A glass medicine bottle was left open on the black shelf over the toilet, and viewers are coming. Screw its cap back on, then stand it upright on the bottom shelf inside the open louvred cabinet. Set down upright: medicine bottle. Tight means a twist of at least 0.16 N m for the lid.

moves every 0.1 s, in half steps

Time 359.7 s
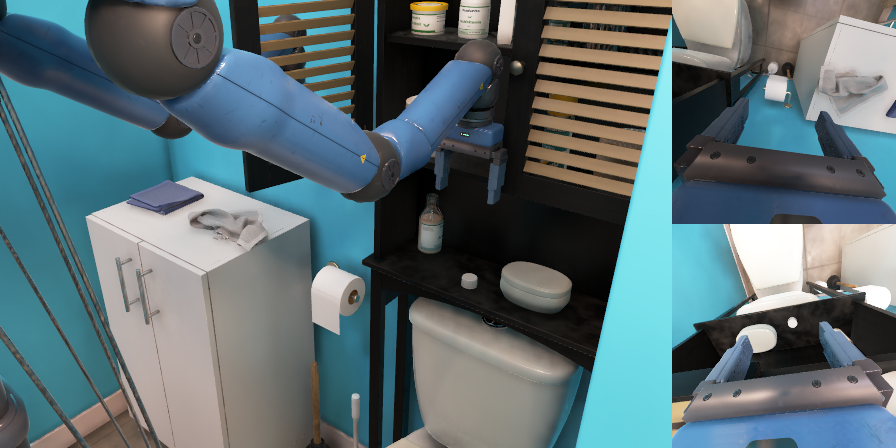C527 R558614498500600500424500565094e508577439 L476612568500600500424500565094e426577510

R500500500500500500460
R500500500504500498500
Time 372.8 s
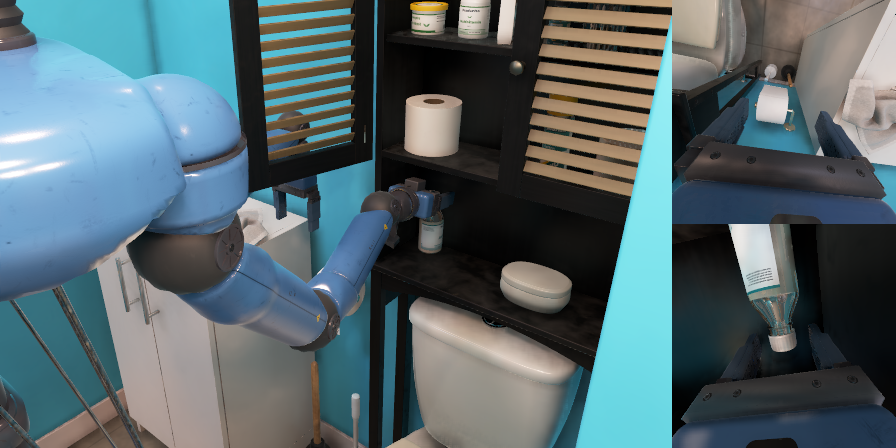C527 R555640557559521578421500561067e486640440 L476662568500600500424500565094e426627510

R504562505485500510500
R506576506483500513500
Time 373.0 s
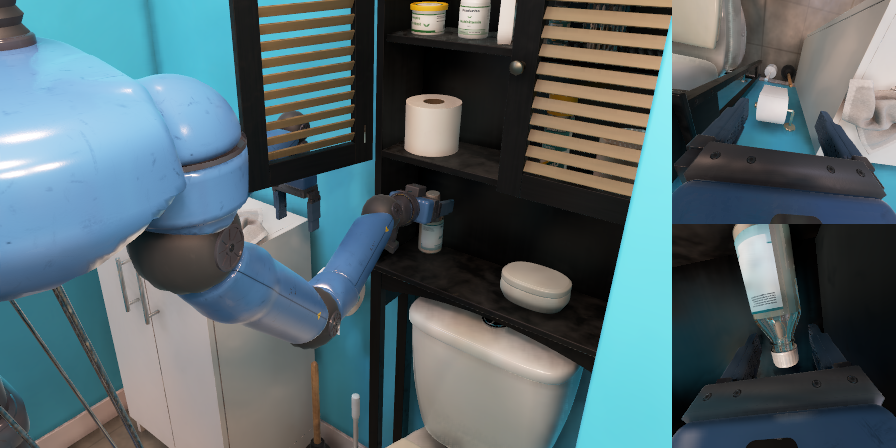C527 R555645558559525577421500561067e487639441 L476662568500600500424500565094e426627510

R504580505482500515500
R502570504483500513500
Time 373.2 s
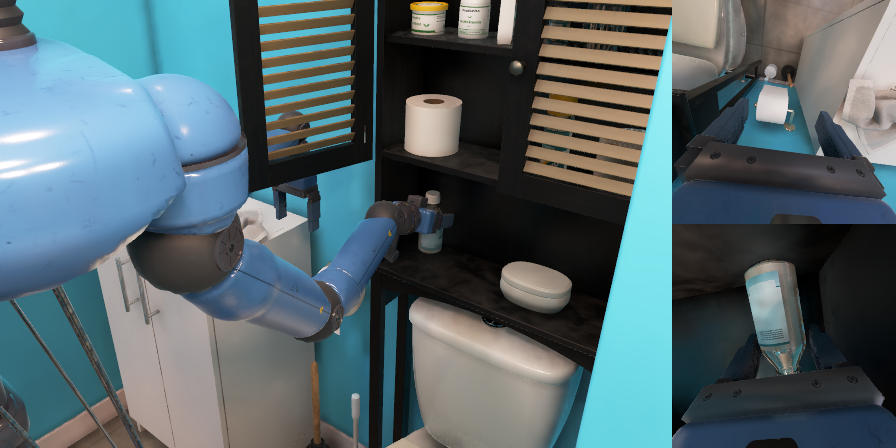C527 R556654558557533575421500561067e488637443 L476662568500600500424500565094e426627510

R503550502488500509500
R502526501
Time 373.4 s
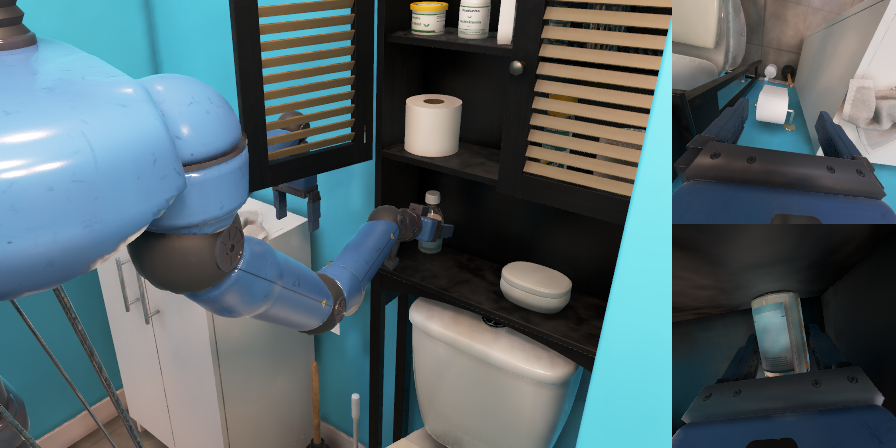C527 R556661559556540573421500561067e489635444 L476662568500600500424500565094e426627510

R500510500497500501500
hold
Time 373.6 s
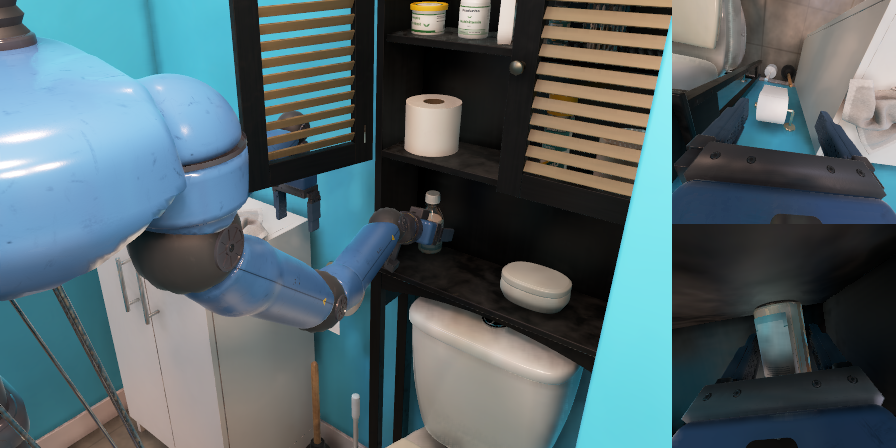C527 R556664559555542572421500561067e489635445 L476662568500600500424500565094e426627510

hold
R498498499
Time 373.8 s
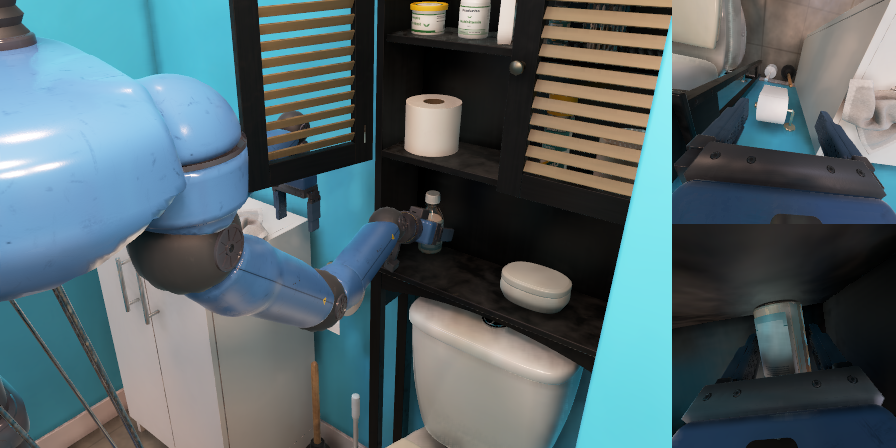C527 R556664559555542572421500561067e489634445 L476662568500600500424500565094e426627510

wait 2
R500498500500500500460
R500498500500500500460
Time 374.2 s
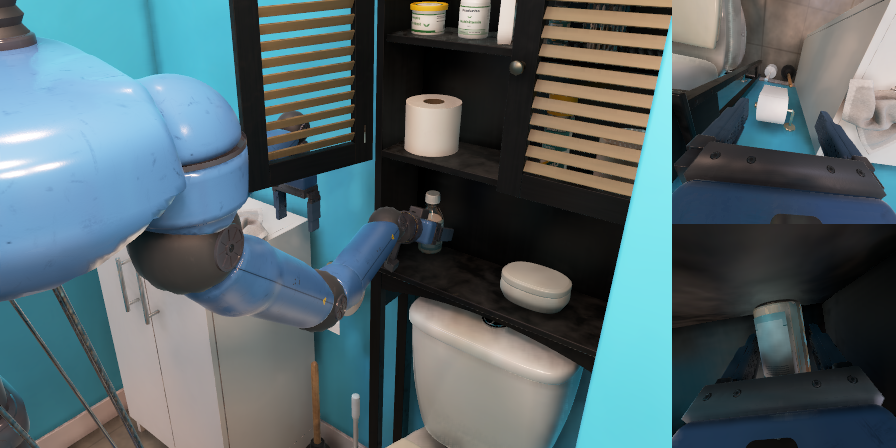C527 R556664559555542572421500561067e489635445 L476662568500600500424500565094e426627510

R500500500500500500460
hold
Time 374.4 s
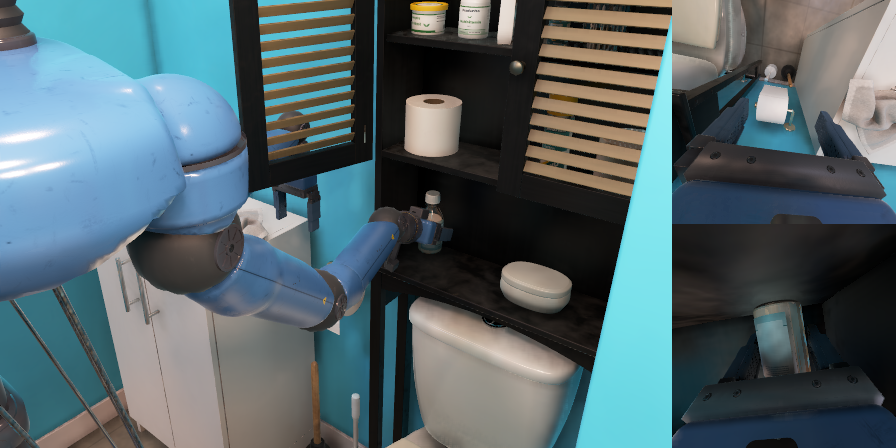C527 R556664559555542572421500561058e489634445 L476662568500600500424500565094e426627510

R500498500500500500460
R500498500500500500490
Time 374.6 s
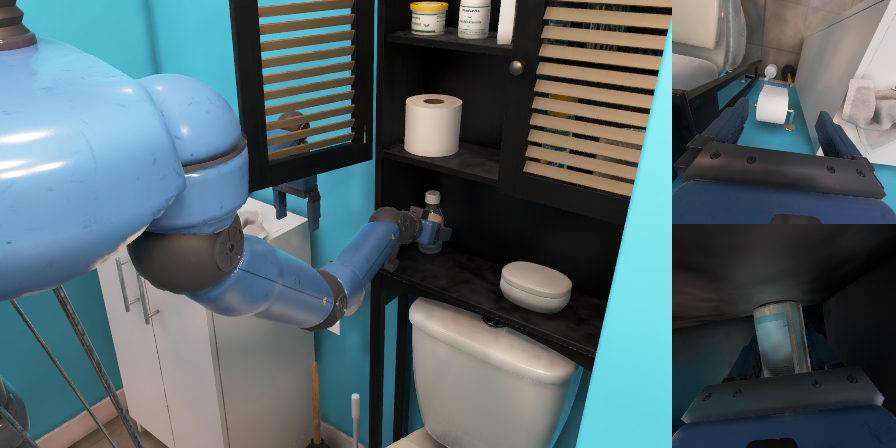C527 R556664559555542572421500561058e489634445 L476662568500600500424500565094e426627510

R499492497500500500490 L500500500500496500500
R496482495500500500490 L500500500500486500500
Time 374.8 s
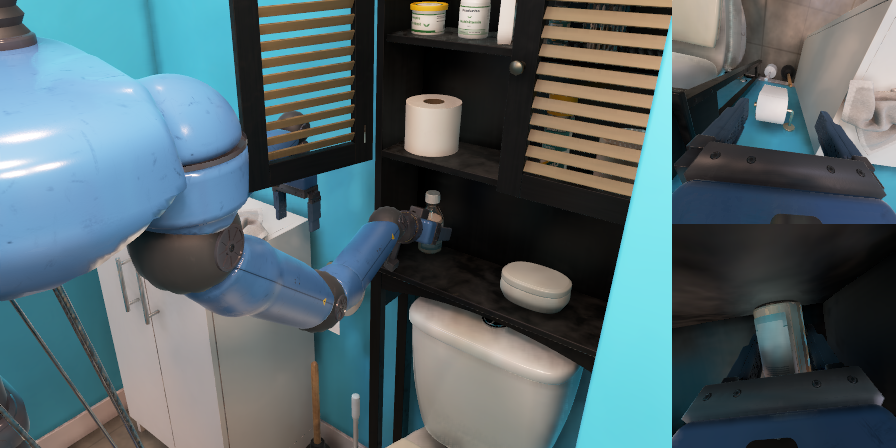C527 R556663559555543572421500561058e489635445 L476663568500600500422500563094e426627510

R487476483 L498498499500476500500
R469480459 L499498497500470500500
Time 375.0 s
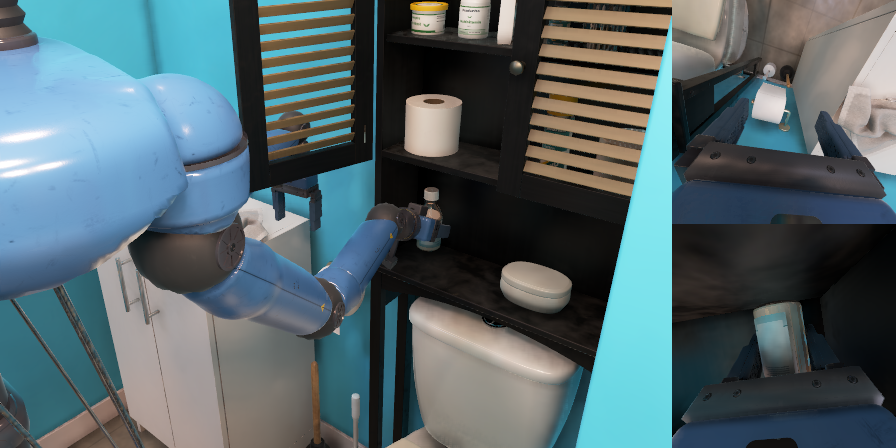C527 R554661556555543572421500561058e488637443 L476663568500600500416500554094e426627510

R450486434 L499498497500466500500
R440490421 L499496497500466500500
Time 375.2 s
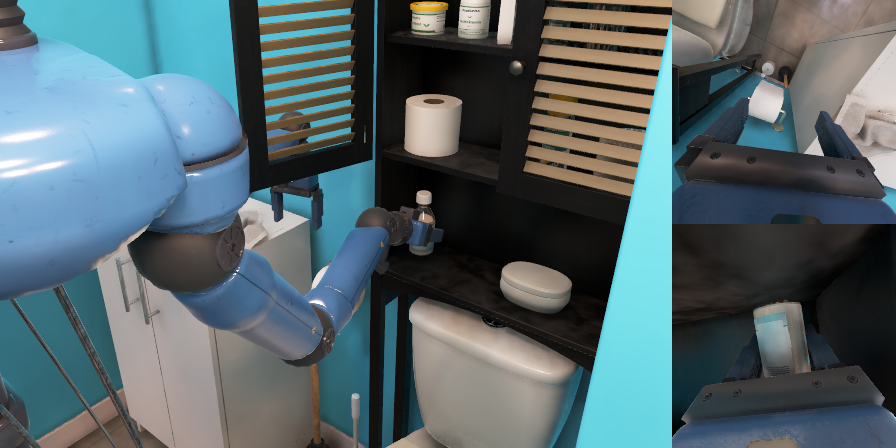C527 R550660550555543572421500561058e484644436 L476663568500600500411500546094e426627510

R435494416 L498496499500466500500
R435498416 L498498499500466500500
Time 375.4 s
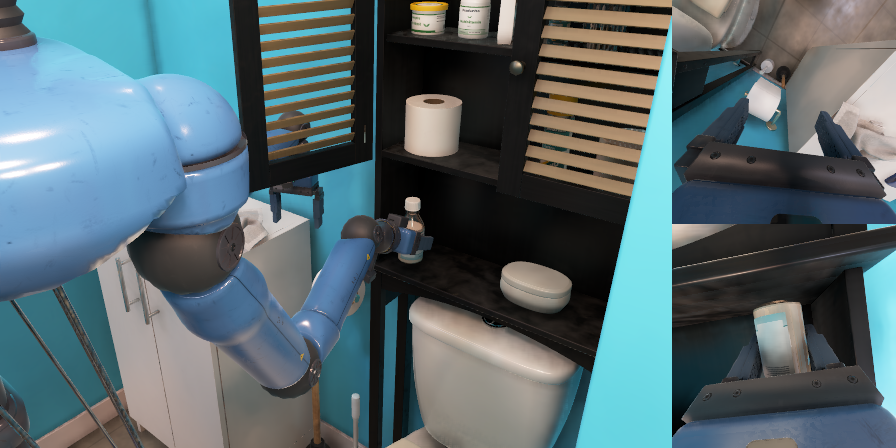C527 R541660539555543572421500561058e479652427 L476662568500600499405500530094e426627510

R435500416 L498500499500466500500
R435502416 L498500499500470500500
